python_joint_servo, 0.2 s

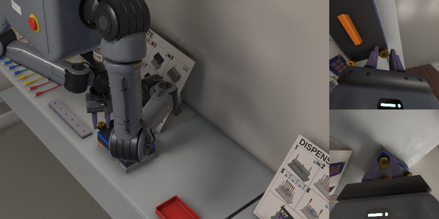R joints -9 13 -30 99 -54 -82 -51, 263 -90 112, 0 0 -100, -69 -72 0, 32. L joints -19 15 -57 106 48 -80 73, 163 57 112, 0 0 -100, -88 47 0, 32. Torso joints 728. Base. Camera -609 -1149 1381, 51 58 -64, 77 -63 4
right.servo_j([-0.151, 0.233, -0.525, 1.735, -0.942, -1.423, -0.883])
right.gripper.move(0.032)
left.servo_j([-0.327, 0.267, -0.994, 1.849, 0.836, -1.396, 1.268])
left.gripper.move(0.032)
torso.move(0.728)
base.move(0.000, 0.000, 0.000)

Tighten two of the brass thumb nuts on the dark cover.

right.servo_j([-0.069, 0.264, -0.584, 1.700, -1.153, -1.375, -1.100])
left.servo_j([-0.349, 0.193, -0.974, 1.818, 1.066, -1.358, 1.483])
